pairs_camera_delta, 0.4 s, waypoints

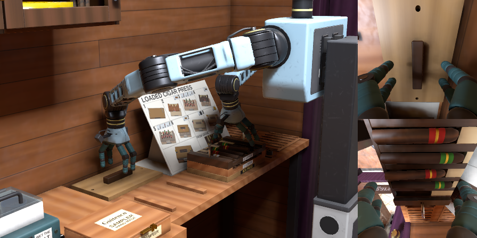R 208 69 1795, 19 86 48, -80 -15 58, 112, tips 19 -77 124, 19 77 124, -19 77 124, -19 -77 124. L -205 154 1645, 1 97 25, -80 -14 58, 85, tips 19 51 131, 19 -51 131, -19 -50 131, -19 51 131. Base. Camera 617, -1 -97 -25

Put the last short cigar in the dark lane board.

R: position x=+0 y=+27 z=+7 rotation rx=+0.0 ry=+0.6 rz=-0.4 index index_x=+0 index_y=+0 index_z=+0 middle middle_x=+0 middle_y=-1 middle_z=+0 ring ring_x=+0 ring_y=+0 ring_z=+0 | L: position x=+0 y=+0 z=+0 grip=+1 thumb thumb_x=+0 thumb_y=+0 thumb_z=+0 index index_x=+0 index_y=+0 index_z=+0 middle middle_x=+0 middle_y=+0 middle_z=+0 ring ring_x=+0 ring_y=+0 ring_z=+0 | base forward=+0 left=+0 turn_left=+0.0
